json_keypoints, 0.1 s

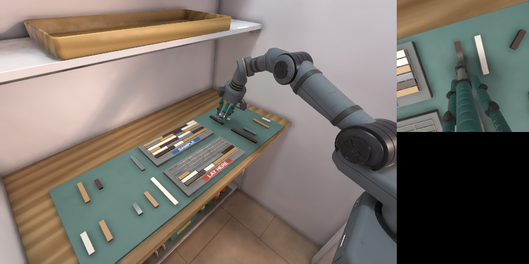R 761 -248 55, 30 -2 -95, 41 -90 15, 38. Camera 256 472 612, 54 -58 -61, -71 -70 4
{"arm": {"points": [724.5, -245.9, 169.8, 748.9, -221.7, 51.2, 772.7, -274.0, 59.6]}}

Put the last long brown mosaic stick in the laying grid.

{"arm": {"points": [733.9, -247.8, 158.2, 758.2, -223.6, 39.6, 782.3, -275.7, 48.1]}}
